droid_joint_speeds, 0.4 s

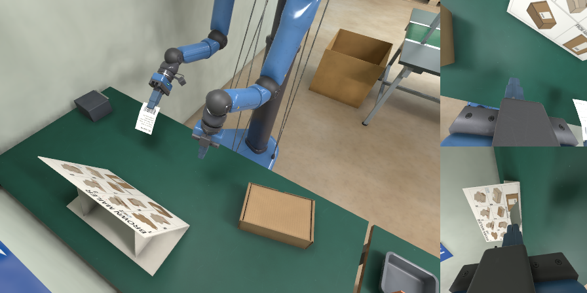R joints -22 6 99 14 -46 75, 600 40 200, 72 48 -50, -42 -28 -87, 0. L joints 17 14 103 5 -104 25, 539 334 177, 24 -2 -97, 62 -77 17, 0. Torso joints 759. Base. Camera 786 772 841, -37 -51 -78, -84 54 5

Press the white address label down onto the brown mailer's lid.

[-0.49, 0.13, -0.11, -0.38, 0.05, 0.44, 1.00, 0.00, 0.00, 0.00, 0.00, 0.00, 0.00, 1.00, 0.000, 0.000, 0.000, 0.000]
